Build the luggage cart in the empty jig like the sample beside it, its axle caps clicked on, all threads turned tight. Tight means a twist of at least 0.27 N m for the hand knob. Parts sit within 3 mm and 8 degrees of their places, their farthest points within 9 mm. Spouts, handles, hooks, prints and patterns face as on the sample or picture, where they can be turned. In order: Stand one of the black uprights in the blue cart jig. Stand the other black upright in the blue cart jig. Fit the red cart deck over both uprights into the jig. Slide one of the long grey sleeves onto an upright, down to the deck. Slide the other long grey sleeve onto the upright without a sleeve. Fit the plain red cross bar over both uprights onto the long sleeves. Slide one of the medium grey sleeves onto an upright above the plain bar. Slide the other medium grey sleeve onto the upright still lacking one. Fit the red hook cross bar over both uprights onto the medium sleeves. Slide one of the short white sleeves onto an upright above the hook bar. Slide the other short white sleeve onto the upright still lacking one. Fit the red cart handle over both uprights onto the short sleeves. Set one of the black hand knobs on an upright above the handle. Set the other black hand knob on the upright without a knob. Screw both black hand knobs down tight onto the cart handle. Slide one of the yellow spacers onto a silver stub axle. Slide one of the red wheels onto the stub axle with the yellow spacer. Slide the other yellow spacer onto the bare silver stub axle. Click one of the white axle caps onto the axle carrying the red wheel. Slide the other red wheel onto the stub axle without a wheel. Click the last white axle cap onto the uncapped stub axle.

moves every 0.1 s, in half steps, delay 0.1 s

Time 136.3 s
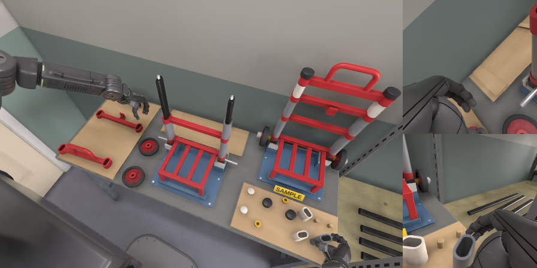C556 R605704276491582556598498518050t513508605i520571606m505570605r492534556l482533550e547625202 L437678393496597478453479415031t513483604i520439606m506439605r491466555l482467550e371590353

Rt500504500i500497500m500495500
Rt499504500i500496500m500495500
Rt499504500m500495500
Rt500504500i500495500m500495500
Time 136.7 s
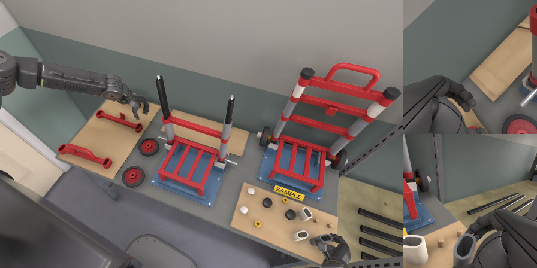C556 R605705277491582556598499518041t513513605i520568606m505565605r492534556l482533550e547625202 L437678393496597478453479415031t513483604i520439606m506439605r491466555l482467550e371590353

Rt500499500i500495500m500500499
Ri500494500
Ri500493500m500501500
R498490499t500506499i500498499m500497500
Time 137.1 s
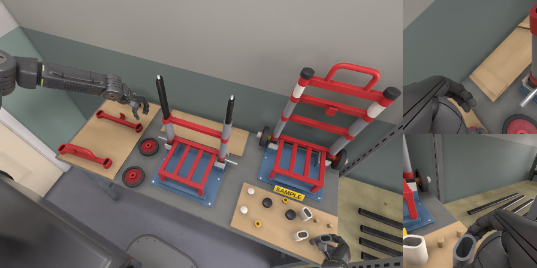C556 R605705277491582556598499518039t513511605i520562606m505564605r492534556l482533550e547625202 L437678393496597478453479415031t513483604i520439606m506439605r491466555l482467550e371590353

R498478499t501512498i500497498m500495499r500500498l500500498
R496460499t501513498i500496498m500494498
R494442502i500495499m500493499r500500497
R484424510502498499500m500493499l501500498e520442474
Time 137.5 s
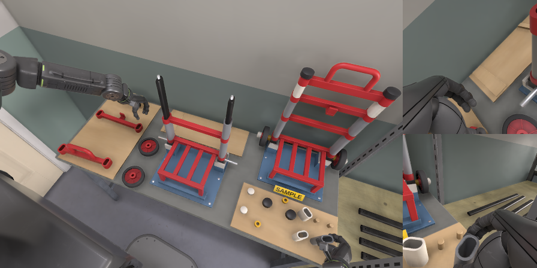C556 R605702276491582556598499518034t513515604i520560605m505563605r492534554l482533549e547623201 L437678393496597478453479415031t513483604i520439606m506439605r491466555l482467550e371590353

R465412526504496501500r500500498e517440471
R443406544506494500500r500500498l501500498e514444474
R427404559506492498500t500512498i499495499m499492498r500500498l500500498
R415404568508490498500t501514498i499494499r500500498
